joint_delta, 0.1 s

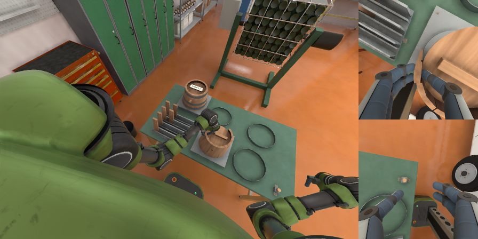R joints 43 13 99 14 -92 120, 427 -576 264, -23 -26 -94, -93 -24 30, 59, tips 0 -39 145, 12 37 146, -12 37 146. L joints -21 9 93 20 -81 136, 502 41 192, -8 18 -98, 40 -89 -19, 8, tips 0 12 145, 12 -13 146, -12 -13 146. Torso joints 784. Base. Camera 92 31 1004, 44 25 -86, 50 -87 0

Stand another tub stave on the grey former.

R500500499500500500501t500500500i500500500m500500500 L496505490495502503492t500488495i500510496m500511496 B500500500
